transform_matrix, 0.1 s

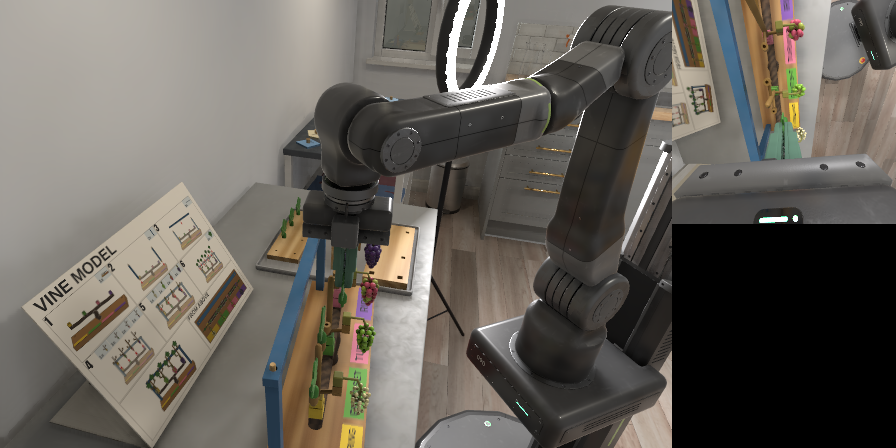R 532 -22 310, 0 0 -100, -88 48 0, 2. Base. Camera 742 434 692, -34 -79 -51, -93 37 4
matrix: -0.483 -0.875 -0.001 0.532 -0.875 0.483 0.002 -0.022 -0.001 0.001 -1.000 0.310; gripper: 0.002
base: 0.000 0.000 0.000

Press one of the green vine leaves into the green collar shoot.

matrix: -0.475 -0.880 -0.001 0.542 -0.880 0.475 0.000 -0.026 0.000 0.000 -1.000 0.285; gripper: 0.000
